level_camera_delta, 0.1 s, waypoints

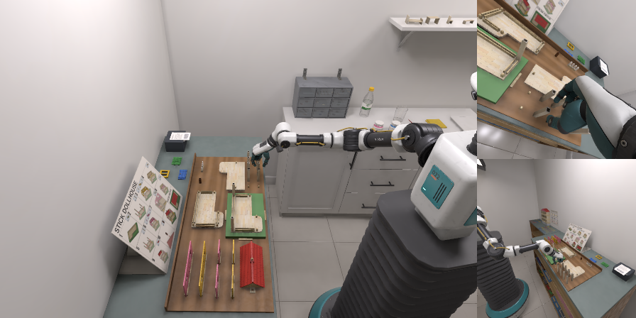R 108 997 1172, 0 100 0, -100 0 7, 16, tips 15 25 124, 15 69 125, 6 44 74, -10 40 66, -21 39 59. Base. Camera 1119, 0 63 77, 100 0 0

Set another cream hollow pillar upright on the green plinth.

R500502500500500500495t500505500i499497500m500499499r500500500l499501499 B500500500
